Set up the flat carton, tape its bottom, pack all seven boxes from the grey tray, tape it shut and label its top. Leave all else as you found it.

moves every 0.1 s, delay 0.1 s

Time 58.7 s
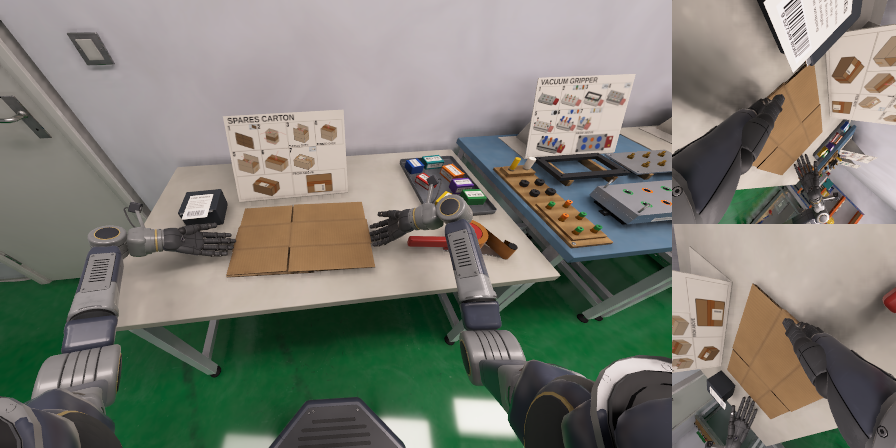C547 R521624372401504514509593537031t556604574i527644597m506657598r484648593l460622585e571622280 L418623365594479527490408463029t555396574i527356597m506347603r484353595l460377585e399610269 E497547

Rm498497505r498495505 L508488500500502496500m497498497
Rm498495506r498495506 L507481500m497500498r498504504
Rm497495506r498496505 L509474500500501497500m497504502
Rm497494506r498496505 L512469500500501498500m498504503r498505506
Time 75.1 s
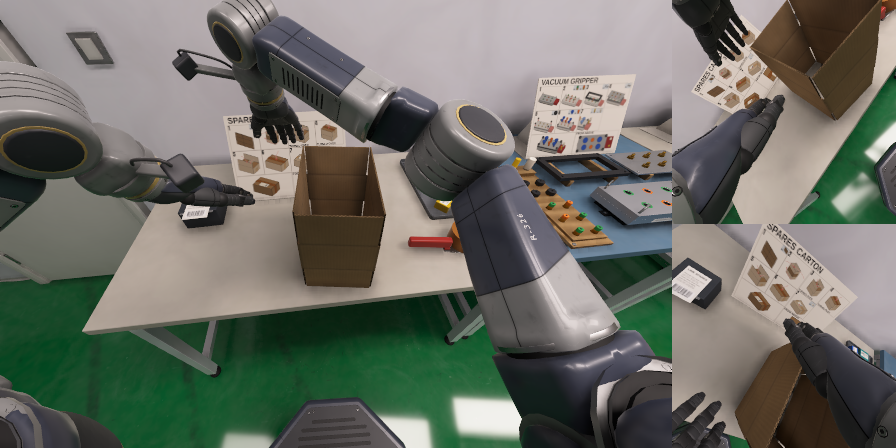C547 R465569360501597475495525597029t555604574i527643597m505653602r482645598l460623585e536537315 L448576315494599485468484407030t555396575i527357597m505346602r482353595l460377585e378553269 E497547

L503495474500518500500
R503500500e499501500 L503495474500518500500e496512490
R501500499500500500500e497504500 L501495473500518500500e495506485
L500495472500518499500e495503484
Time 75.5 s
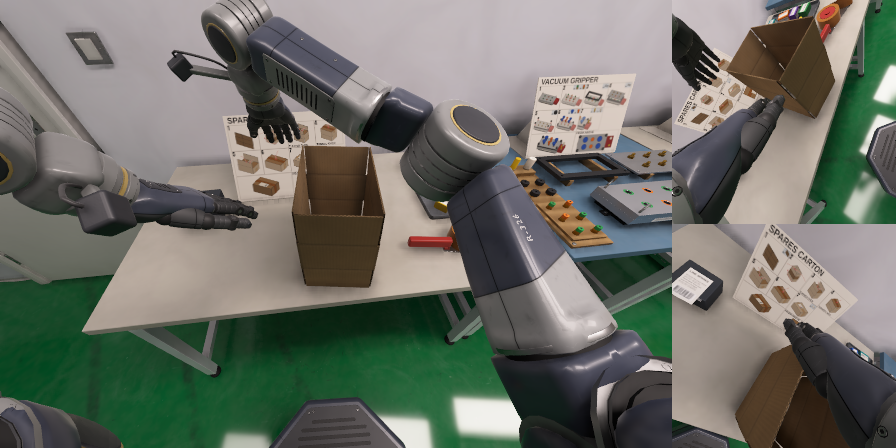C547 R465569360501597476495524597029t555604574i527643597m505653602r482645598l460623585e534537314 L448573303491599487444485419030t555396575i527357597m505346602r482353595l460377585e375557264 E497547

L501495472500518499500e496504486
L501495473500518500500e496502486
L501495474500518500500e496500485
L501494474500518499500e499503490
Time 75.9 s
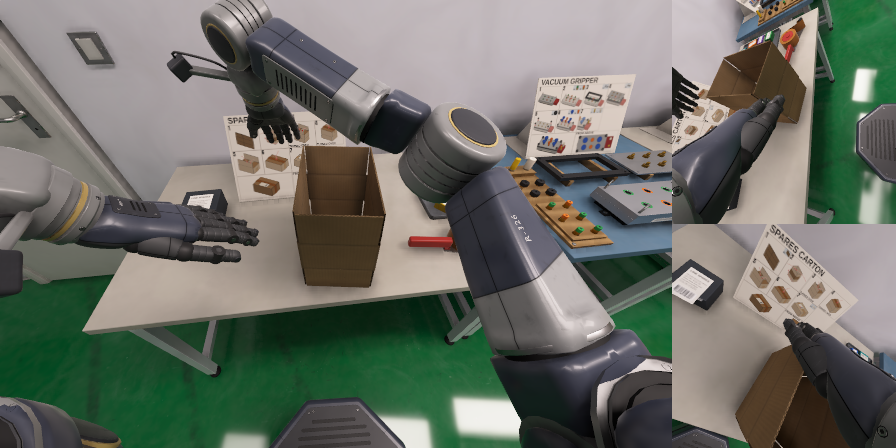C547 R465569360501597476495524597029t555604574i527643597m505653602r482645598l460623585e534537314 L448572292488599491424485437030t555396575i527357597m505346602r482353595l460377585e374559257 E497547

L501495473500518499500e499502489
L501496476500515500500e498498488
L501497486500509500500e499498493
hold
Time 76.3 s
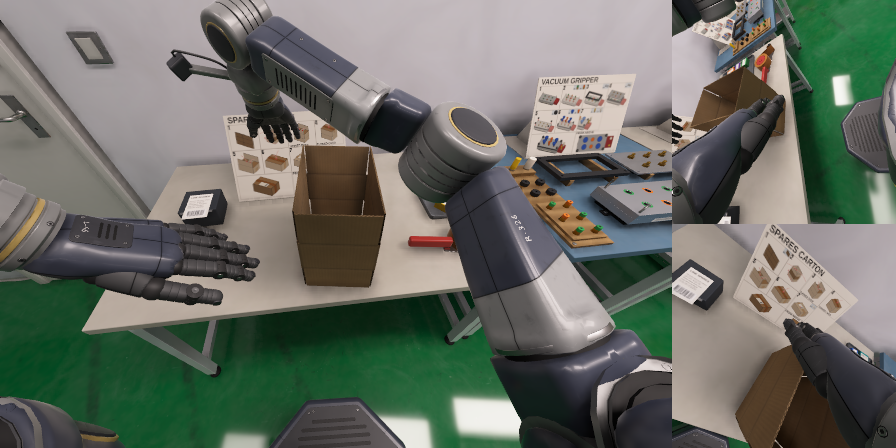C547 R465569360501597476495524597029t555604574i527643597m505653602r482645598l460623585e534537314 L448569282487599495411487457030t555396575i527357597m505346602r482353595l460377585e373559251 E497547

L501500499499500500500
hold
hold
hold
L502499498
